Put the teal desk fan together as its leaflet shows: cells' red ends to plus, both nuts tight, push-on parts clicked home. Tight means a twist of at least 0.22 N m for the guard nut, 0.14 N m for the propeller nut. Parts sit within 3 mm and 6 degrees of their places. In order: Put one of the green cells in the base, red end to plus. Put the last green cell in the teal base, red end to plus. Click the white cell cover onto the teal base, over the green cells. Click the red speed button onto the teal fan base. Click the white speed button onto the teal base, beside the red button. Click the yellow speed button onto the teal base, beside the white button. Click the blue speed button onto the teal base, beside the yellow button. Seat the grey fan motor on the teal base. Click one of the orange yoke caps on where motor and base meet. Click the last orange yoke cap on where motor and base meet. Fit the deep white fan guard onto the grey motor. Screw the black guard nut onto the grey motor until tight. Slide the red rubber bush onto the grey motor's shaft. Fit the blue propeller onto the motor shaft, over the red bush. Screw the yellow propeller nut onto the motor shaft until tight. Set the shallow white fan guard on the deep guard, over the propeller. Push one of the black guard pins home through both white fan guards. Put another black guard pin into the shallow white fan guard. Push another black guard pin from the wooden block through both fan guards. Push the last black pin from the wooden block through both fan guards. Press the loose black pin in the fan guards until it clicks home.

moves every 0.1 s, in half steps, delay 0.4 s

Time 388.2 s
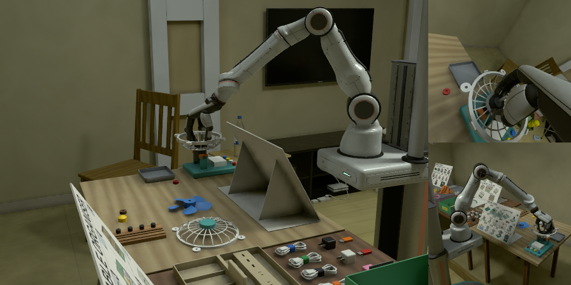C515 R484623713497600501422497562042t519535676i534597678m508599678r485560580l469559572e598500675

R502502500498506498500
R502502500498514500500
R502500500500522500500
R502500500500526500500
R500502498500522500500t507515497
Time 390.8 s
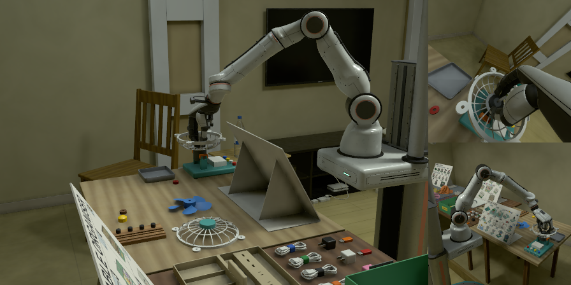C515 R484622713498600502451498587038t523537676i533595677m509598678r486559585l469557577e593503672

hold
hold
hold
R502500500
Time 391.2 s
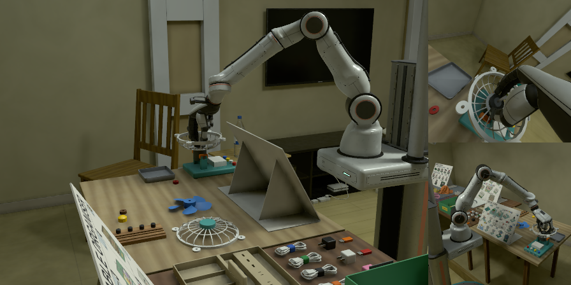C515 R484623713498600502451498587044t524534676i533598677m509600678r486560582l469558575e593503672

R502502500t500498500
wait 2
R502502498
hold
Rt498499501i500500501m500498500r500497512l501498510
Rt498502501i500498501m500496500
Rm500496500
Rt499503500i500496500m501500500
Rt499499500i500495500m500501500
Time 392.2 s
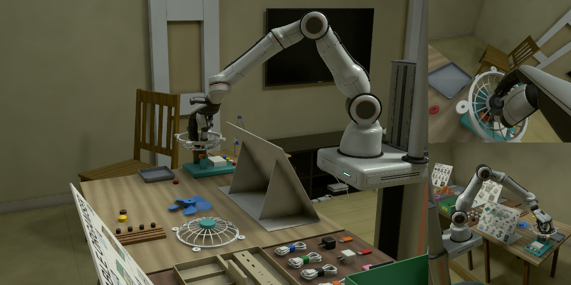C515 R484623713498600501451498587046t523533676i533599677m509602678r486560583l469558575e592503672

R504504500t499501500i500499500m500499500
Rt499508499i500497499m500495499r500500498l500500498
Rt500516497i499494498m500492498r500500496l500500496
Rt501520495i499491498m500490497r500500496l501500496
Rr500500496l501501496
Rt500519495i499490498m500490497r500500496l501501496
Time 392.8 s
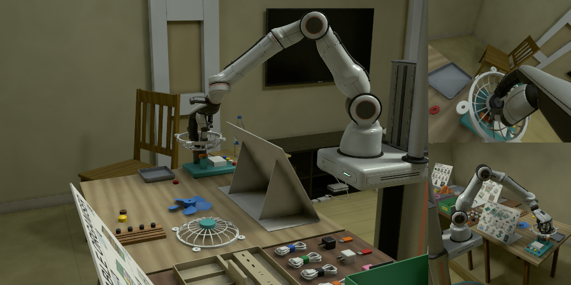C515 R484623713498600501451498587043t522534677i534597678m509600678r486557594l470556585e592503672

Rr500500496
Rr500501496l500501497
R504502500500502498500r500501496l500501497
R502502500500506498500
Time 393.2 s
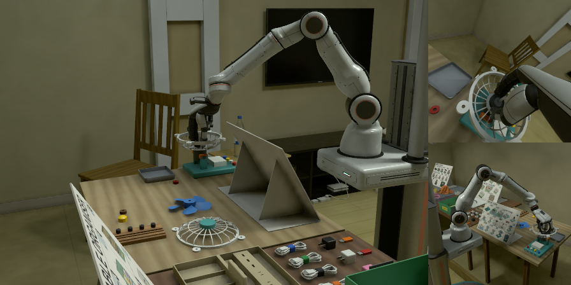C515 R484623712498600502451498587039t523537676i534596678m509599678r486557589l470556580e592503672

R502502500500512500500r499501496l500501497
R504502500500520500500
R504502500500524500500
R504502502500522500500t504519496m499489497r500502499l500501499
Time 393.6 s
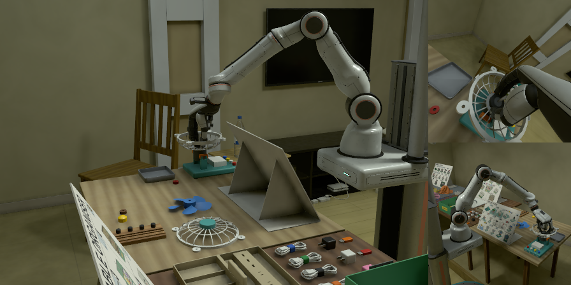C515 R484623713498600502452498588039t523537676i534596678m509599678r486557584l470558576e592503672

R506502502500516500500
R506502500500510500500t508519496r500502499
R506502500500506498500
hold
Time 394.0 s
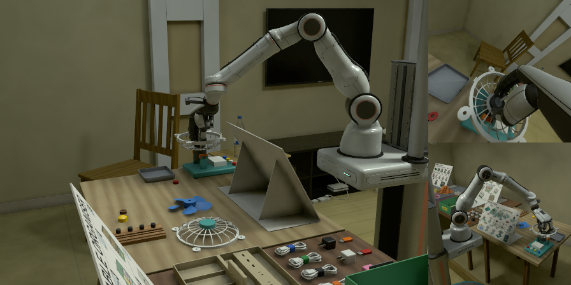C515 R484623712498600502463497593039t519537676i534595678m510599678r486558581l469559573e590505671

Rt509519495m499488496r499501499
Rt507515497i498494498m499491497r500501499
Rt502505499i499498499m500497499
R506502502498502500500t499499500i500501500m500501500r500499500
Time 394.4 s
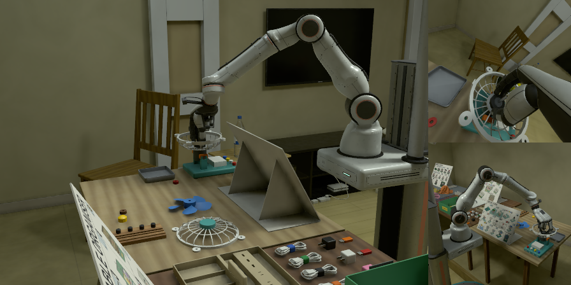C515 R484623712498600502469497595039t518537676i535594678m510600678r486560580l469560573e588505670

R506500502500494500500t499498500i500501500m500501500
R508500501500484500500t500498500i500502500m500502500
R506498500500472500500t500498500i500502500m500503500
R506496500500460500500t500494500i500507500m500506500r500500502l500499502
R506496500500456500500t501494500i499507500m500503500r500499502l500500504
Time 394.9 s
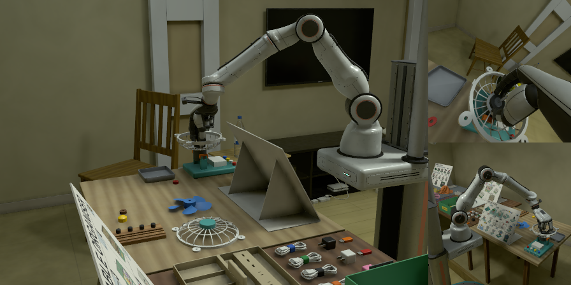C515 R484623713499600502467498594042t519535676i535596678m510601678r486560580l469560572e589505671

R506496502500458500500t502494500i499505500m499500500r500498508l500498505
R504496502500464502500t502498500r500499506l501497508
R502496500500474502500t501500500r500499504
Rt500501500r500500503l501500502
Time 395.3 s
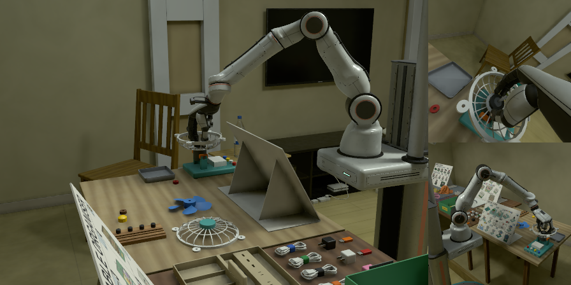C515 R484623713499600502447498585050t519531676i535601678m510606678r486560581l468559573e593503672

Rr500500503l501500502
Rr500500503l501500502
R502498500500498500500r500500503l501499503
Rr500500503
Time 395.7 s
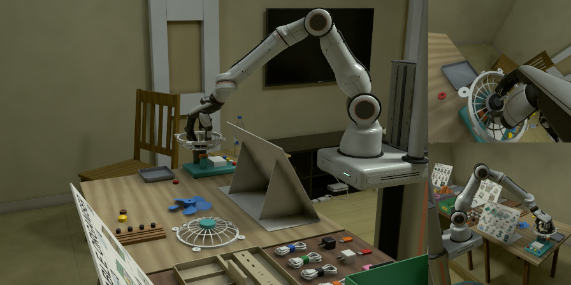C515 R484622713498600502428498570055t521528676i534604678m509604678r486558588l469556582e597500674

hold
Rr500500502
hold
Rt500502500i500498500m500497499
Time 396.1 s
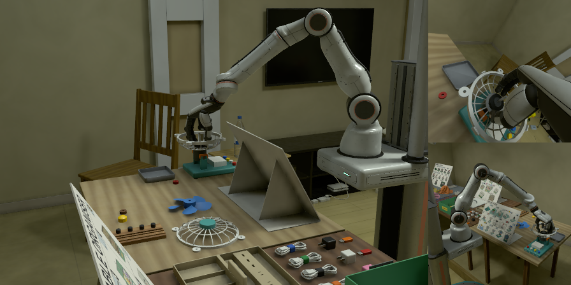C515 R484622713498600502428498569054t521529676i534604678m509604678r486558592l470556584e597500674

Rt500504500i500496500m500495499
Ri500496500m500495500
Rt500504500i500496500m500496500
Rt500503500m500501500
Rt500501500i500501500m500499500
Rt501508499i499497500m500496499r500500497l500500498
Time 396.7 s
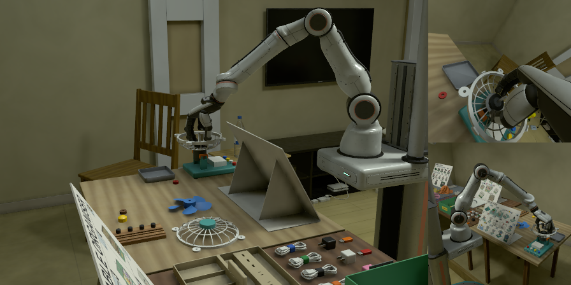C515 R484622713498600502428498569050t521530676i534602678m509602677r486557594l470556585e597500674

Rt501515497i499493499m500491498r500500496l501500496
Rt502518496i499491498m500490497r500500496
R502500500t501515496i499494498m500492497r500500496l501501496
R502502500t501512498i500494499m500492498r500500496l501501496
R502504500t500507499i500497500m500495500r500500496
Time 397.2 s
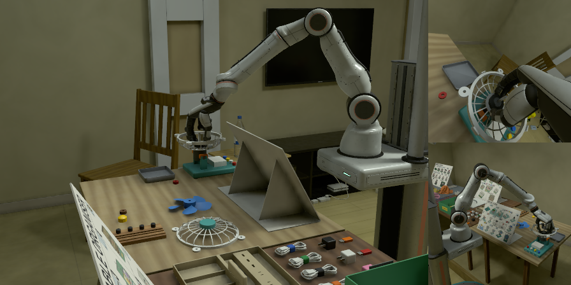C515 R484622713498600502428498569044t521534676i534599678m509600678r486557593l470556584e597500674

R502506500t500504500i500498500m500497500r499501497l500501498
Rr499501500l499500500
hold
Rt500506499i500499500r500501502l501499502
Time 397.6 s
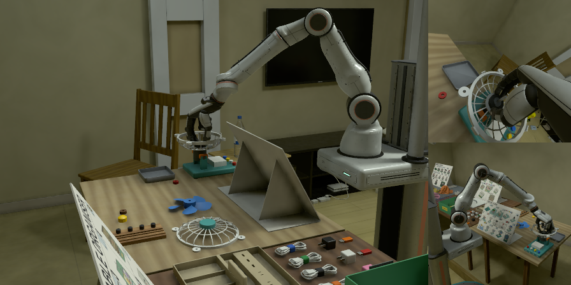C515 R484622713498600502428497569040t521536676i533597677m509597677r486557587l470557579e597500674

hold
R504506498498502500500
R504506498498506500500
R502506500500510500500
R502506498500516500500
R502506498500520500500
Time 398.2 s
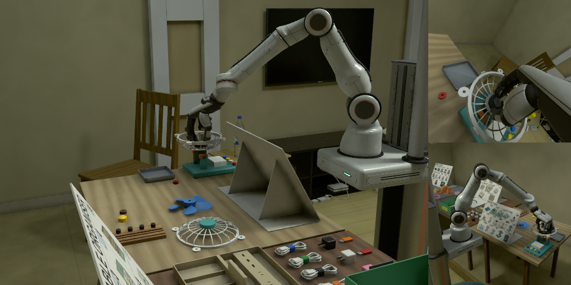C515 R484622713498600502428497569041t521534677i534597678m509597678r486558587l470556579e597500674

R502506500500518498500
R502506500500514498500t504505499r500500501l500500501
R502506500500508500500
hold
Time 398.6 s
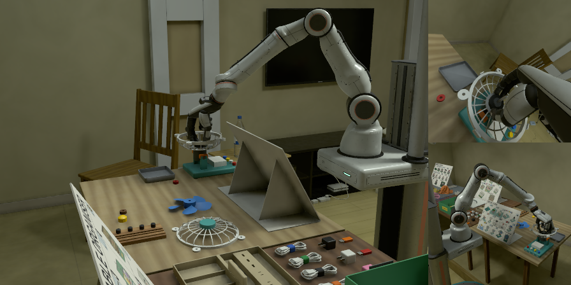C515 R484622713497600501433497574041t520535676i534597678m509598678r486559587l470556579e596501673

Rt506506499
hold
hold
R502504498500506500500
